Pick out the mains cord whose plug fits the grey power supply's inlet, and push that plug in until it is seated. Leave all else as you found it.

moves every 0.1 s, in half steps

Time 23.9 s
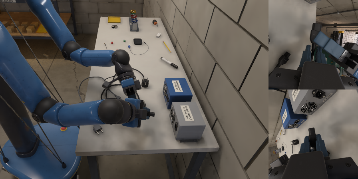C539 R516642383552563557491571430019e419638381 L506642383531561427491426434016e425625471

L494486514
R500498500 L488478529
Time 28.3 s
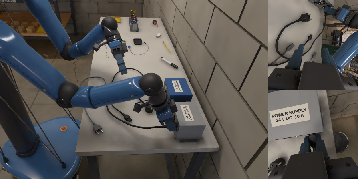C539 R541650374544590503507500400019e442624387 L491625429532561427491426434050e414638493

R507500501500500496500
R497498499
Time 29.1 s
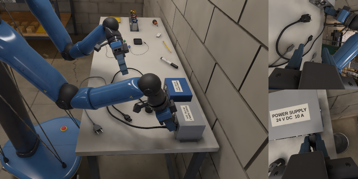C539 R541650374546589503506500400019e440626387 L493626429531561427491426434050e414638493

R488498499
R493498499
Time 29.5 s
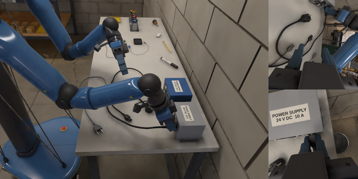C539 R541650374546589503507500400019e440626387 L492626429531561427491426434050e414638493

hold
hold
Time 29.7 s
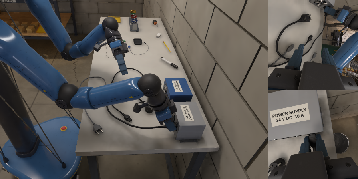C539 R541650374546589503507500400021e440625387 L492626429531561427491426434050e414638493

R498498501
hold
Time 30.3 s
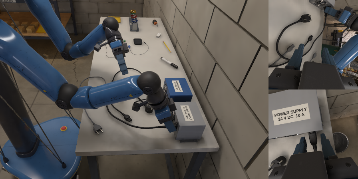C539 R539647374545589503507500400040e441626387 L492626429531561427491426434050e414638493

R475450500500500500500
R468440499
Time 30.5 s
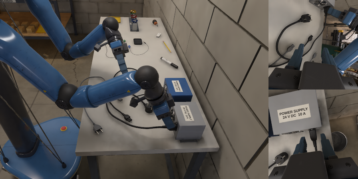C539 R537641374545589502507499400040e440626387 L492626429531561427491426434050e414638493

R465434498
R470438498
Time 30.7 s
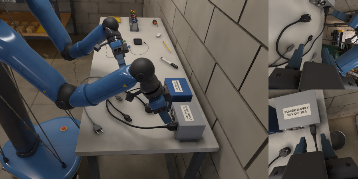C539 R533634374545589502506499400040e441625386 L492626429531561427491426434050e414638493

R476450497
R481464499
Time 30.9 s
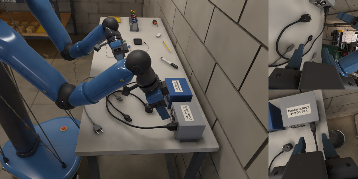C539 R530628373546589502506499400052e441625386 L492626429531561427491426434050e414638493

R488476499
R496488500
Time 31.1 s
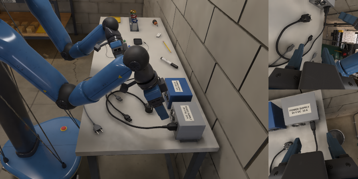C539 R529626373545589503506500400070e442624385 L492626429531561427491426434050e414638493

hold
hold
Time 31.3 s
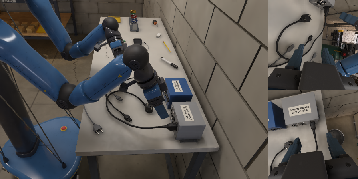C539 R528625373545589503506500400070e442624385 L492626429531561427491426434050e414638493

hold
hold
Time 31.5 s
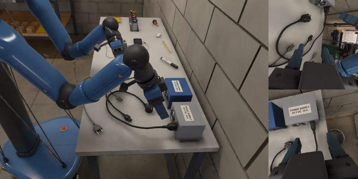C539 R528625373545589503506500400070e442624385 L492626429531561427491426434050e414638493

hold
hold
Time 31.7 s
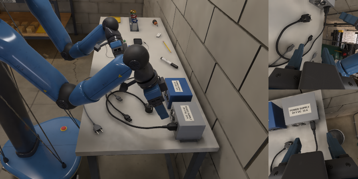C539 R529625373545589503506500400070e442624385 L492626429531561427491426434050e414638493

hold
hold
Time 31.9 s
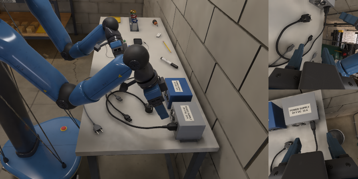C539 R529625373545589503507500400070e442624385 L492626429531561427491426434050e414638493

done
